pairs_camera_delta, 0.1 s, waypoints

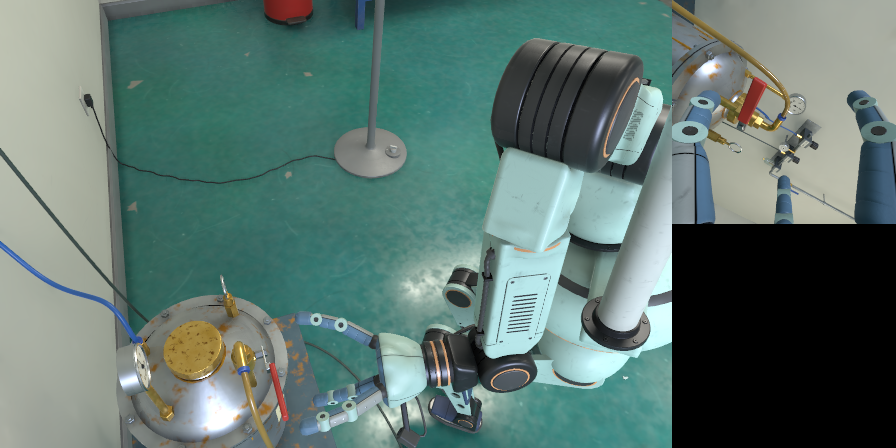R -31 208 665, -99 15 5, -13 -61 -79, 142, tips 0 -82 147, 71 41 147, -71 41 147. Camera 1529, 0 -63 -77

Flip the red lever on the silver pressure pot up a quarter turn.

position x=+0 y=+3 z=-1 rotation rx=-0.2 ry=-0.4 rz=+0.7 thumb thumb_x=+0 thumb_y=+0 thumb_z=+0 index index_x=+0 index_y=+0 index_z=+0 middle middle_x=+0 middle_y=+0 middle_z=+0
